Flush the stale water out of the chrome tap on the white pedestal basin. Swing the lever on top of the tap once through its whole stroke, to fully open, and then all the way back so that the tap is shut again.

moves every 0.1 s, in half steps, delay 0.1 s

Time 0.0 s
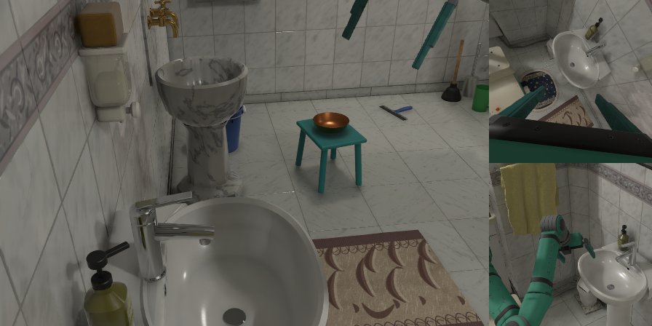C531 R559574467457587477419474552128e646557549

hold
R494502496498502501500
R485506489496504502491
R466514475494510502500
R444522461492518506490
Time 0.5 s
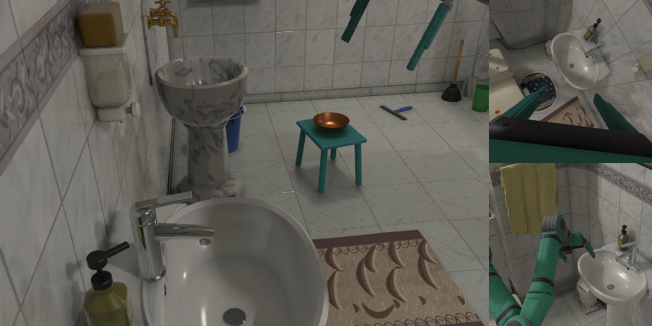C531 R556575466456586476420475555119e644558548

R426530449488524507500
R413536439484526509491e418538471
R406540436483528511500e413546463
R404540436483530511490e413546459
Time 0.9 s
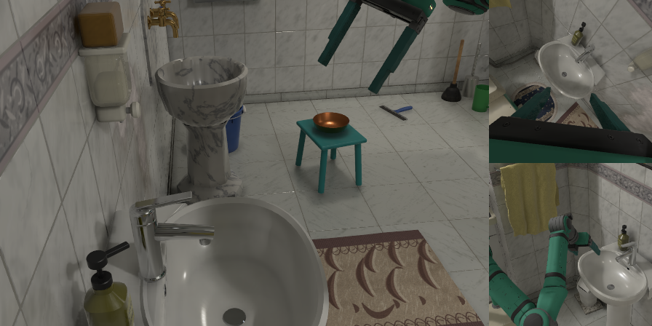C531 R540582454448582476433477570100e630562544

R405540438483530511500e415548453
R405540438483530511491e418552445
R403542441483530511500e422556439
R404544443483530511491e427558435
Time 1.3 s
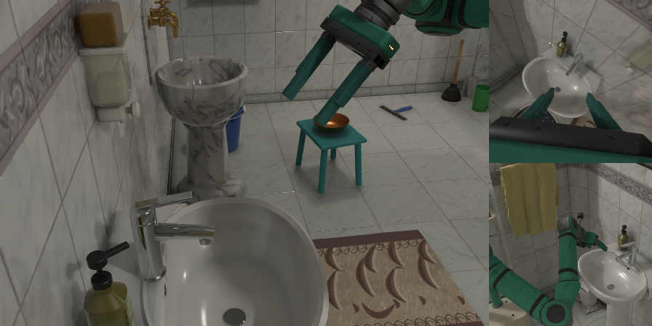C531 R519591440437575480452483586081e611572534

R405544445485530511500e434558430
R404546447485530511492e438558426
R406546453485528511500e450556428
R414546460485526511495e460552432
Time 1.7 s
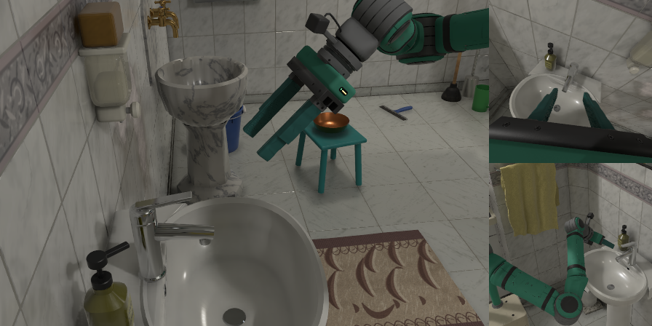C531 R498601429429569486473491596064e596584519

R425542471487524510500e471544443
R440536482490520508500
R459526489494514507500
R472516496495508504500
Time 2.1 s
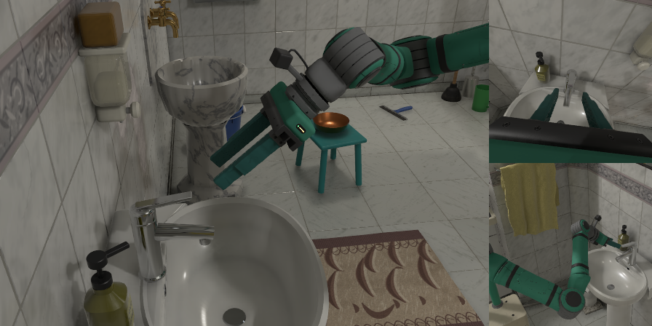C531 R483610423424564492489498599059e588593507

R485508500497504503500
hold
R500500500
hold
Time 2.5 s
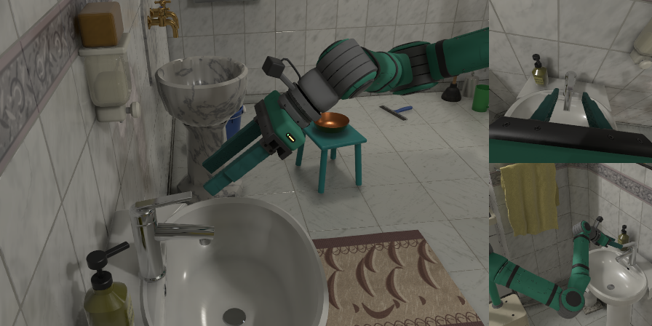C531 R480612422422562493491500600059e588595504

R500500500500500500496
R493506499
R480514498500500500495
R466524497
R455534495500500500497
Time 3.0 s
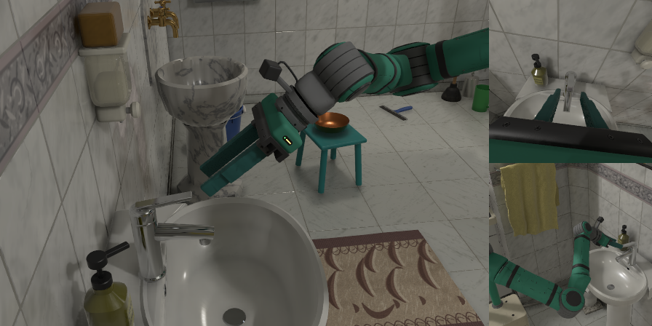C531 R478613422422562493491500600050e587596503

R453536496
R459532496
R469524498
R480514498
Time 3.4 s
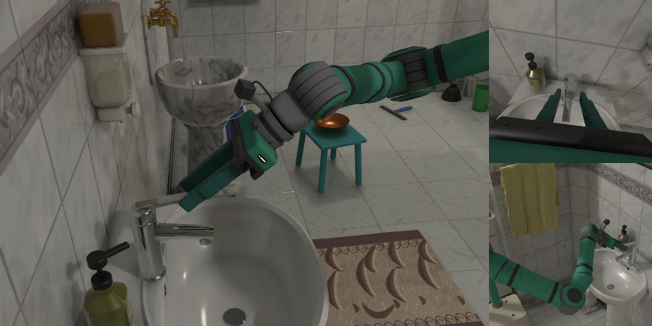C531 R469620421422563493491500600047e585597499

R488506498
hold
hold
R502500499500500500460
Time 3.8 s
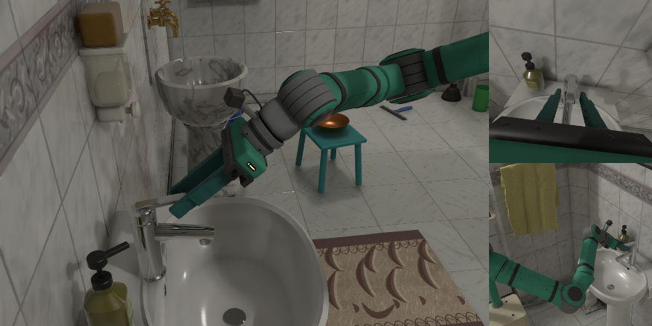C531 R466623421422562493491500600047e584597497

R500500500500500500460
R500500500500500500465
hold
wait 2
R498498501500500494500
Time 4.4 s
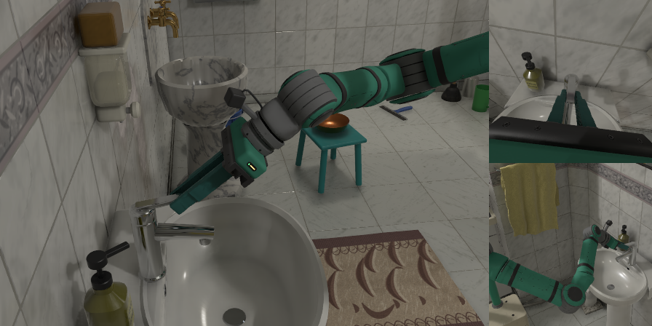C531 R466623421422562493491500600022e584597497

R498494501501500487500
R496490500502500480500
R494488500502500473500
R494486500503500471500
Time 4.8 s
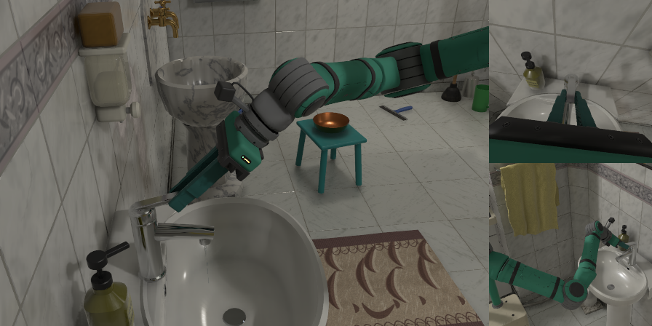C531 R465621421428570494491500600022e580592496

R491484499503500471500
R491486499502500473500
R491486499502500480500
R491488499502500490500
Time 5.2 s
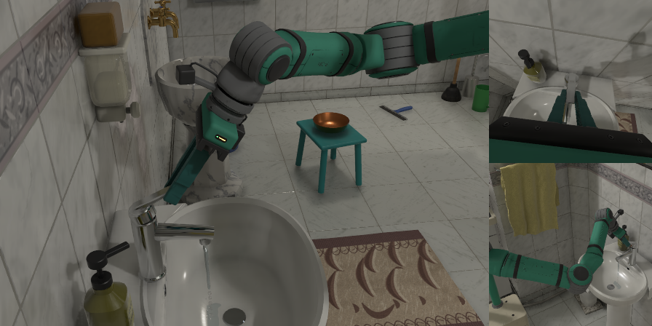C531 R464618421447585495491500600022e570579489

R491490499
R493492499500500504500
hold
hold
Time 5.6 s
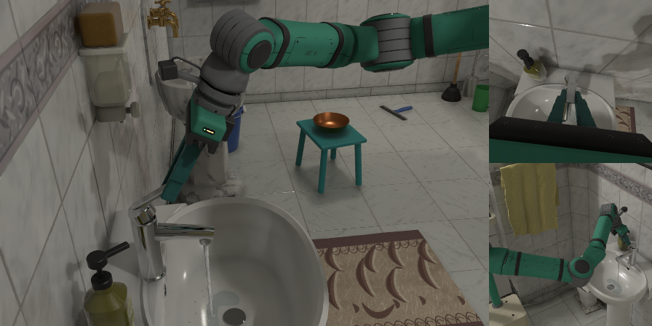C531 R463617421453588496491500600022e567575486

R496496500
R500500500499500509500
R503506501500500520500
R505512502497500529500
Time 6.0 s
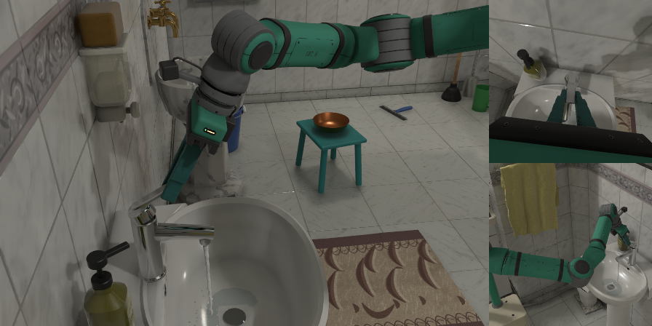C531 R464617421452588496491500600022e568576487

R505514502497500534500
R505516502496500532500
R505516502497500529500
R504514500496500526500
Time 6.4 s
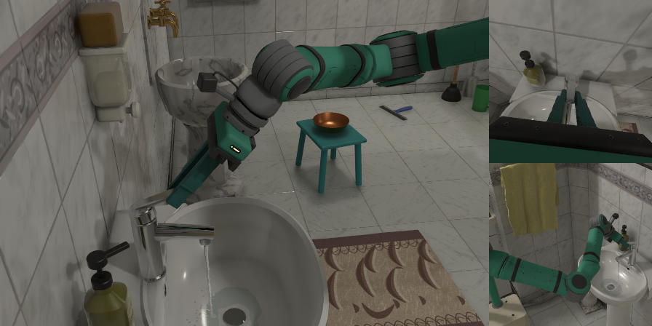C531 R465620421432573494491500600022e577588495

R504512500498500516500
R503510501499500507500
R503510501499500503500
R503510501
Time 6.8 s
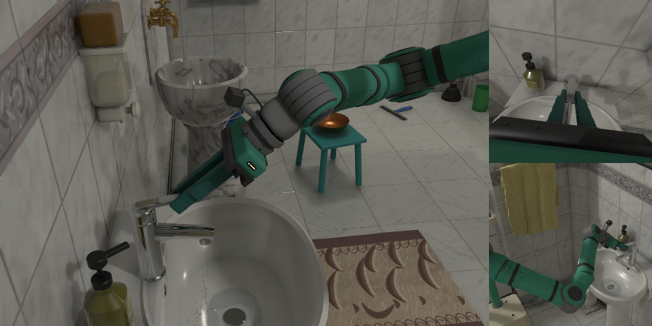C531 R466622421422562493491500600022e584597498

hold
hold
R500500500500500500500
hold
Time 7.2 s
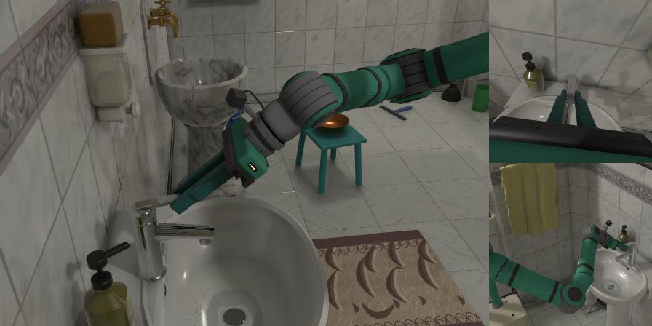C531 R466623421421562493491500600022e584597498

hold
hold
R500500500500500500524
hold
